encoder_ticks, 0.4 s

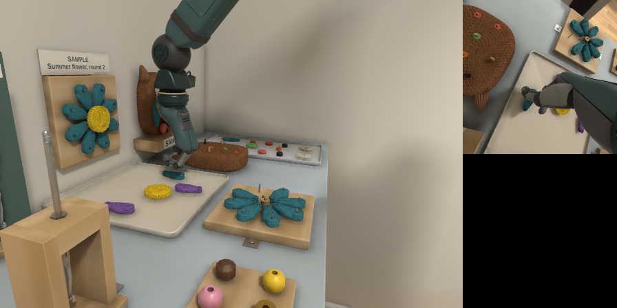R joints -17 64 73 43 -165, 658 158 49, 60 3 -80, -80 -3 -60, 0, tips 56 54 112, 21 42 63, 5 40 110. Torso joints 717. Base. Camera 154 565 259, 60 -75 -29, -78 -63 3
1855,2772,2883,2538,165,0,56,54,112,21,42,63,5,40,110,717,0,0,2048

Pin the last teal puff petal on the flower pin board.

1858,2796,2866,2532,112,0,56,54,112,21,41,64,5,40,110,717,0,0,2048
